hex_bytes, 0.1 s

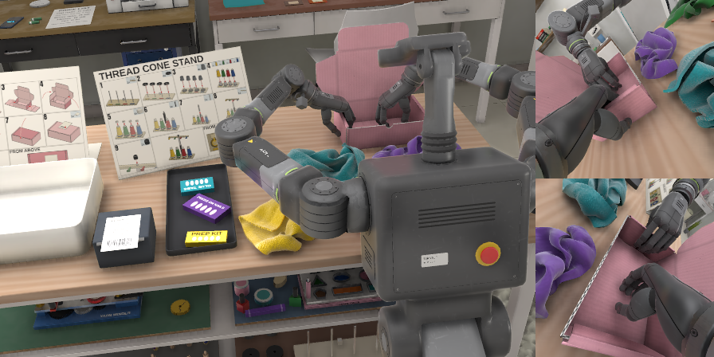R 325 837 1486, 13 99 -4, -99 13 -3, 22, tips 15 28 125, 21 66 125, 4 65 125, -13 66 122, -27 68 109. L 165 831 1462, 23 97 1, -97 23 -8, 4, tips 16 -41 122, 20 -59 124, 4 -59 123, -12 -60 120, -27 -62 109. Base. Camera 856, -3 56 83, 100 5 0

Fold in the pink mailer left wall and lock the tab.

7FC801803800800800BAC80080080080080080080080080080080080080080080080380C7FC8C28007FAFEE8008008008008008008008008008008008008008008008017FF7FD
